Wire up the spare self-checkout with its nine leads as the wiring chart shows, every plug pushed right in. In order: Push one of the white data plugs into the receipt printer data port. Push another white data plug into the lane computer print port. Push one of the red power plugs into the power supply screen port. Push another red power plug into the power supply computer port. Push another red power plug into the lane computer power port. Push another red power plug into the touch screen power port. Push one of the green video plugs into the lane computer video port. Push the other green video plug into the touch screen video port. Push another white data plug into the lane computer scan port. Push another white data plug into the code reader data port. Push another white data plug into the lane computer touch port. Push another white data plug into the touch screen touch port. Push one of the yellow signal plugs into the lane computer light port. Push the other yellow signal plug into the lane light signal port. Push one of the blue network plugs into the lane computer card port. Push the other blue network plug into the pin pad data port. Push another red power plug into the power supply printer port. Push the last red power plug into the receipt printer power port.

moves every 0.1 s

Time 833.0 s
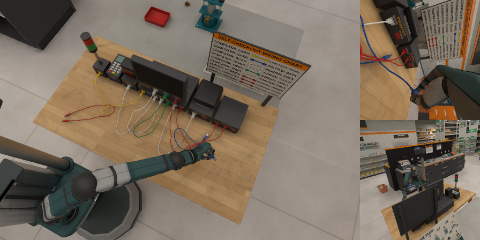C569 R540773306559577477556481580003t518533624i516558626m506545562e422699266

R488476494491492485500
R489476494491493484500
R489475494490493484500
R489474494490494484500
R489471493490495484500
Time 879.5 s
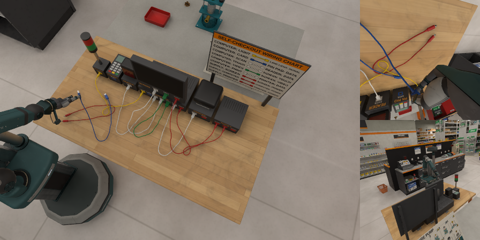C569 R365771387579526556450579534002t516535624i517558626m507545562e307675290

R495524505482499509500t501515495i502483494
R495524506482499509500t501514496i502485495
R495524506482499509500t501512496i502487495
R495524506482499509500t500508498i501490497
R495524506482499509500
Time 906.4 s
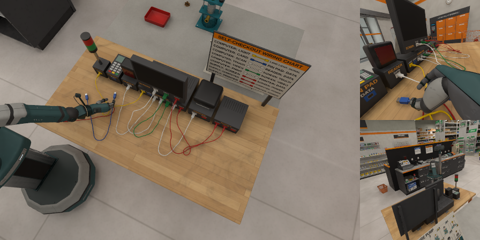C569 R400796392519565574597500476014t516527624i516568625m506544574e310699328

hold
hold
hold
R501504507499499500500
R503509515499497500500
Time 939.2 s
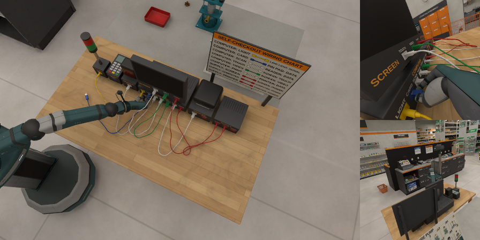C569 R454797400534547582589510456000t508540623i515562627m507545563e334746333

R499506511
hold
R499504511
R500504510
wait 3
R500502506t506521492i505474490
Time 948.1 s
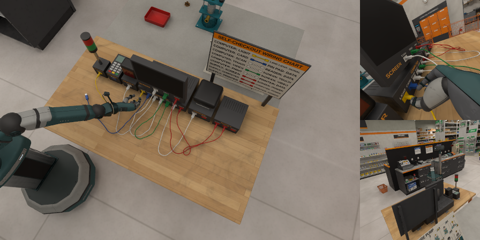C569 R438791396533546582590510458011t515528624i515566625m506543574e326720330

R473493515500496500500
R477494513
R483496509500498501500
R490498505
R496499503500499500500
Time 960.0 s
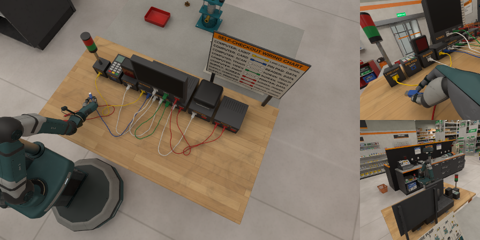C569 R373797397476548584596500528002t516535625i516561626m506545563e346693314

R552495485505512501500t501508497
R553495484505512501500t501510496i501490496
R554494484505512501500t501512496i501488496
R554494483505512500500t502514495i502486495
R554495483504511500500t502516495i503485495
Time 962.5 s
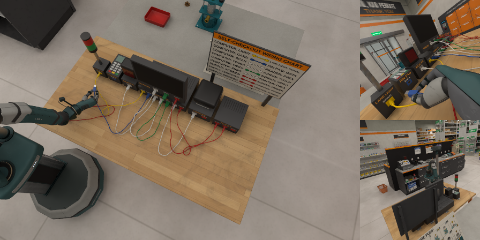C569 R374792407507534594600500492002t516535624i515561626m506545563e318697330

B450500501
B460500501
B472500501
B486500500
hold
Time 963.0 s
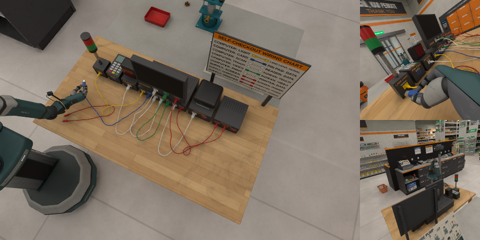C569 R359792414507534594600500493002t516535624i515561626m506545563e302697338

hold
hold
hold
hold
R501500499
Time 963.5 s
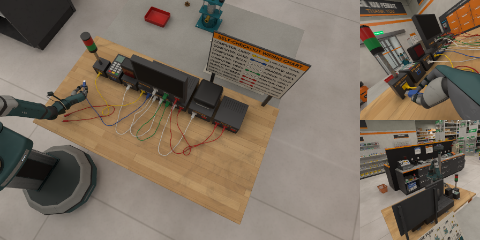C569 R360792414507534594600500493002t516535624i515561626m506545563e302697338

R508500497500501500500
R517500494500503500500
R530500489500505500500
R540500485500507500500
R547500483500508500500
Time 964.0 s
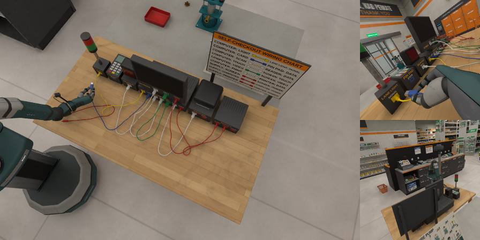C569 R374792409515534593599500485002t516535624i515561626m506545563e306699336

R550500482500509500500t501508498
R551500481500509500500t501510497i502489496
R551500480500508500500t501512497i502487496
R552499480500508500500t501513495i502486495
R552500480500508500500t502515495i503485495
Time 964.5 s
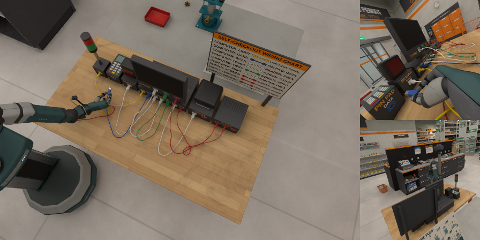C569 R400792401527534590596500471002t516536624i516560625m506545563e315704333

R549500480500507500500t502517494i503483494
R545500482500506500500t502517494i503482493
R535500485500505500500
R524499489500503500500
R512499493500502500500
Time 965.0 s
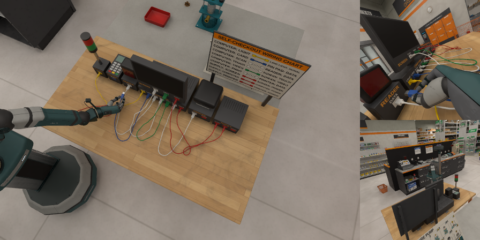C569 R418792394535534587593500463002t517536624i516560625m506545563e322710330

Rt501512496i502488496
R501500498t500507498i501492498
hold
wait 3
R499500500
hold
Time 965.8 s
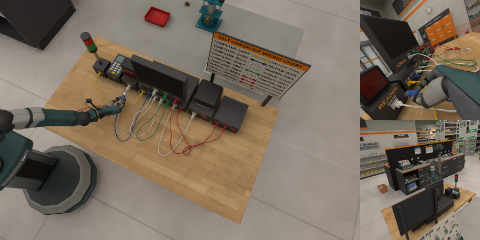C569 R418792393535534587593500463002t516535624i515561626m506545563e323710329

hold
hold
B497500500
B488500500
B476500501
B463500501
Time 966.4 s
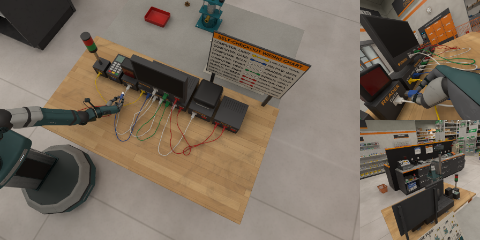C569 R414792395535534587593501463002t516535624i515561626m506545563e319710331

B452500501
R499499500 B443500501
B437500501
B433500501
B433500501
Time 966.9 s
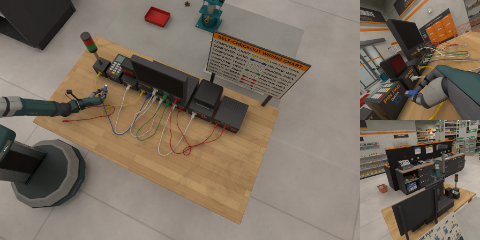C569 R387792409535534587593500463002t516535624i515561626m506545563e292710344

B435500501
B440500500
B448500500
B458500501
R501501499500500500500 B469500501
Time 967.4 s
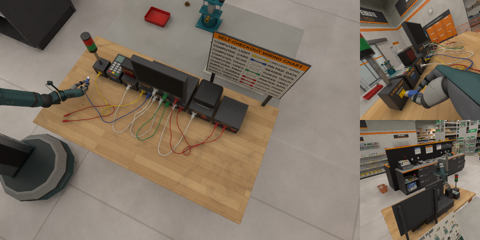C569 R361792421535534587593500463002t516535624i515561626m506545563e266710356

B482500500
R501500500
hold
hold
hold
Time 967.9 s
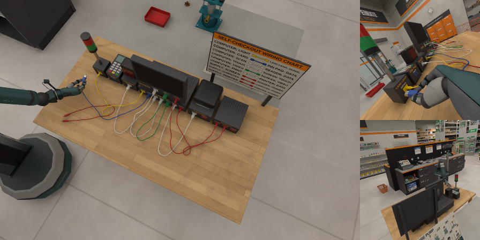C569 R357792423535534587593500463002t516535624i515561626m506545563e262710358

hold
hold
hold
R508497496499501500500
R519494491498502501500
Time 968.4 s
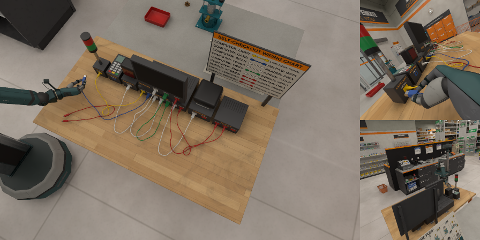C569 R358792423535535587593500463002t516535624i515561626m506545563e262710358

R532492485496503501500
R541491481495504501500
R548495478494505502500t501509498i502490497
R550501477494505502500t501511497i502488496
R546508482494504502500t501513496i502487495
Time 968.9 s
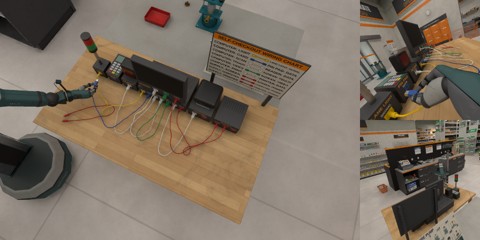C569 R379790414540543581590499457002t516535625i516560626m506545563e268716354

R541512489495502501500t501514495i502485495
R531514501t502516494i503484494
R523514511499499500500t501518493i503482493
R515512516
R510509515500499500500
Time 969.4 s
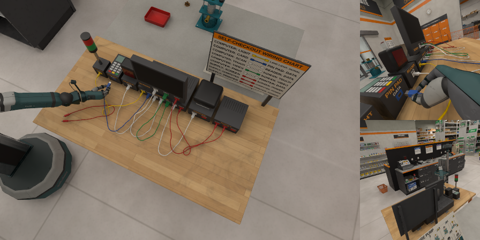C569 R394796416539548579590498456001t516536624i516560625m506545563e275732355

R505505509500499500500
Rt501512496i502487495
Rt500507498i501492497
hold
Rt501507498
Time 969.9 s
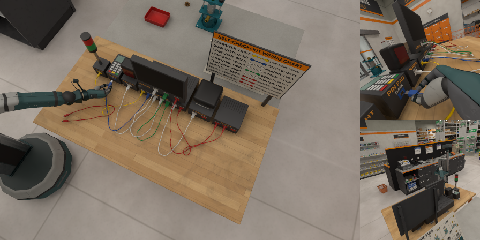C569 R395798418539548579590498457002t516535624i516560625m506545563e276736356

hold
R500499501t501509497i501490497
R501498504t501510497
R502497507499499500500i502489497
R502498507
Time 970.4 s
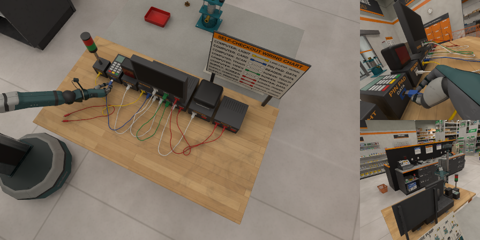C569 R395797420538548579590498457002t516535624i516560625m506545563e276737357

R502499504
R502501502
R502501501500500500500
R501501501
R501501500
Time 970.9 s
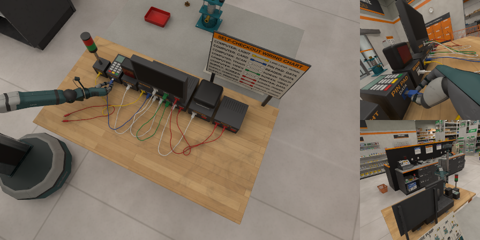C569 R396797421538548579591498458002t516535624i516560625m506545563e276739357

R502501500
R502501500
R502501501
hold
hold
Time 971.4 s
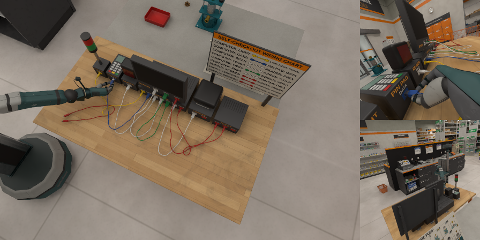C569 R397798422538548579591498458002t516535624i516560625m506545563e277741358

R500498499
R499498500
R498499501
R498500502
R498500502
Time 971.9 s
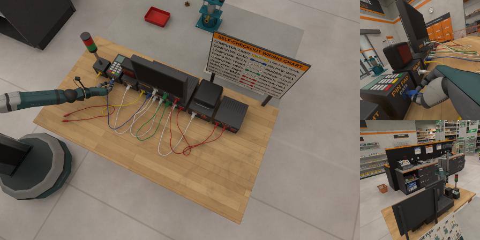C569 R397798422537548579591498458002t516535624i516560625m506545563e277740358

R499500502
R501500501
R501501502t501512496i501488496
Rt501514495i502486495
R500500502t501512496i502488496
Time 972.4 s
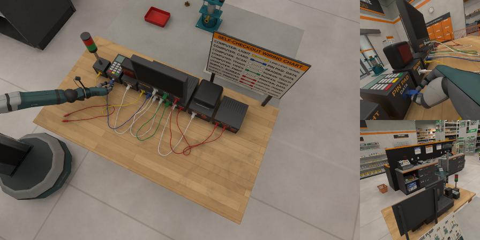C569 R397798422537548579591498458002t516536624i516560625m506545563e277741358

R500500502500500500500t501514495i502486495
Rt502516495i503484494
Rt502518494i503481493
Rt503520492i504479492
Rt502522491i504478491
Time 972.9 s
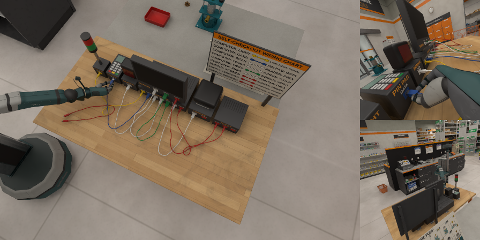C569 R397798422537548579591498458001t516536624i516560625m506545563e277741358

Rt502523490i504477490
Ri503476490
hold
Rt501522491i500475489
Rt501522491
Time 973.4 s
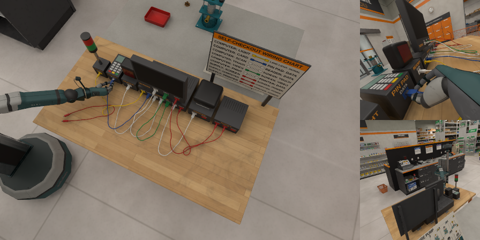C569 R397798422537548579591499458001t518537624i520560626m506545563e277741358

R500499504
R500500504
R500501505500499500500
R501501506
R501501507
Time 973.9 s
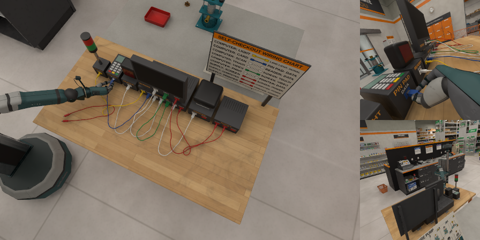C569 R397798423537548579591498459001t516537624i515560625m506545563e277742358

R501502507
hold
hold
R500501506
hold
R500501507499499500500t505527488i506472486
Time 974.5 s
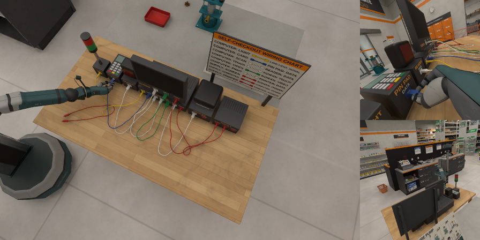C569 R397798424537548580591498459001t516537624i515560625m506545563e277743358

R500501508t506536481i508463479
R501502510500499500500t506537480i508462478
R501502511
R501502511t505538479
hold
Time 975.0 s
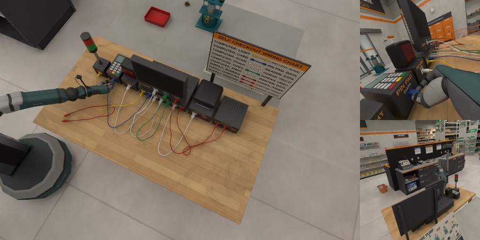C569 R398798425536548580591498459000t516537624i516560625m506545563e277745359

hold
hold
R499501505t502520492i504479492
R499500502t500499500i500499500
Rt500498500i499502500
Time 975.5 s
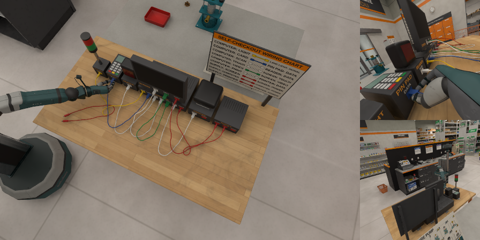C569 R398798425536549580591498459002t516536624i516562626m506545563e277744359

R500500502t500496500i499503500
R500501502500500500500t500492500i500504499m500500502
R499500500i500504499m500497504
R498500496t499495500m500500505
R498500490500501500500i499501500m500498506
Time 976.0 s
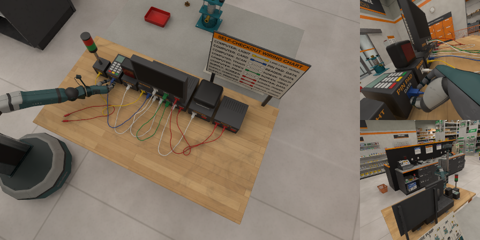C569 R397798425537549579591498459012t516529624i515568625m506543567e277744359

R497501487500501500500i500498500m500500503
R496500489500501500500m500500502
R497500494i500498500m500500502
hold
Rm500500502
Rm500500502
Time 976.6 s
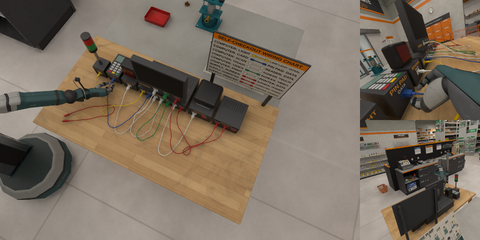C569 R396798421538549579591498458011t515528624i515566625m506543571e277739357

R499499499t500499500m500500502
R498495496m500500502
R496490491500501500500m500501502
R492482484
R489477479500502500500
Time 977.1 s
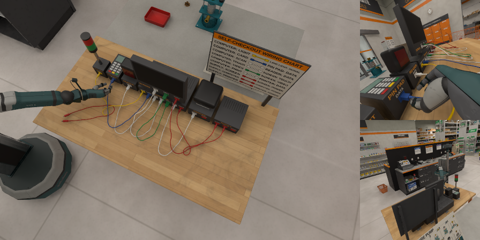C569 R394793416539548578590498456012t515527624i515566625m507543574e275733356

R488474477500502500500
R489476478500502500500
R491481483
R494487489500501500500
R497494495
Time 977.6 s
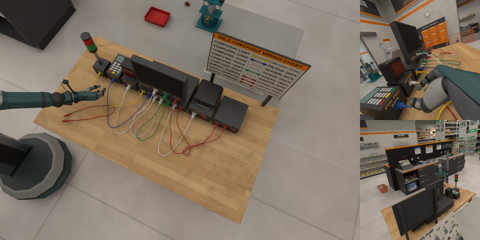C569 R390784407542548577589498454012t515527624i515566625m507543574e271718351

R499498498
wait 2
Ri500501500
Rt500496502i500506502
Rt500486503i499517503
Rt500472501i499530500
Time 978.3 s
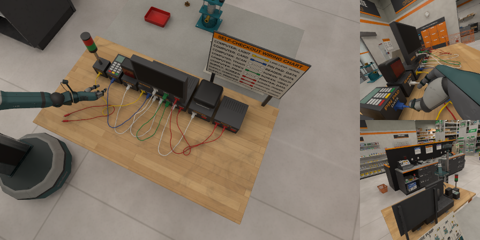C569 R390783407542548577589498454026t515519626i515577628m507543574e270718350

Rt500468498i500529498
Rt501476497i501522496
Rt500486497i501512497
Rt500493498
Rt500496499
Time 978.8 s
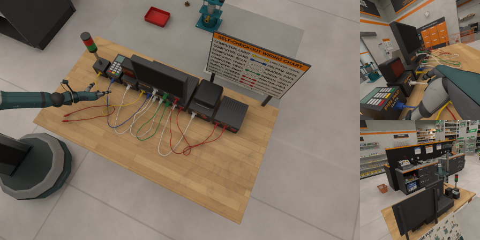C569 R390783407542548577589498454070t515490623i515605624m507543574e270718350

hold
hold
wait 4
R491500501499499501500t500515501i500484501
R480500504499498501500t500517499i500483500
R466500507498497501500t500515497i500485496
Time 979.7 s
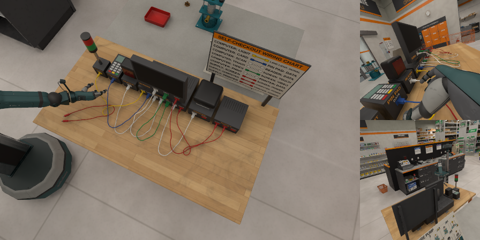C569 R384784408540549577589498455050t515502623i515590625m507543574e269715351

R456501509498496501500t500511492i501487484
R449501510497495502500t501512484i501489484
R446500512497494502500t501511486i501490488
R445500513496493502500t501511490i501490496
R445501513496493502500t500510496i501490499
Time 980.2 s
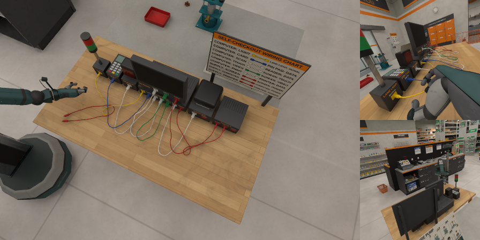C569 R358784412531555578593498464024t517519607i517572608m507543574e257701351

R445501513497493502500t500506499i501495500
R444501513497493502500t500502500i501496500
R444501513497492501500i500498500
R444501514496492501500t500501500
R444502514496491502500t500503500
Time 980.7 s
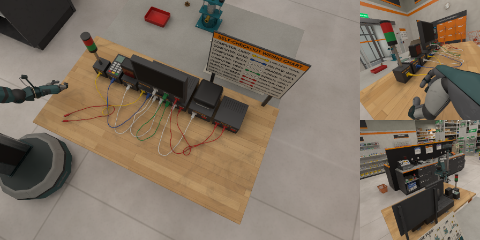C569 R330785418520560578597498477017t517523607i517567608m507543574e244691351

R444501514496491502500t500502500
R444501513497491501500t500502499i500497499
R444501513497490501500t501502500i500499500
R444502514497490501500t500502499i500498499
R444501514496489501500t501501500i500501500
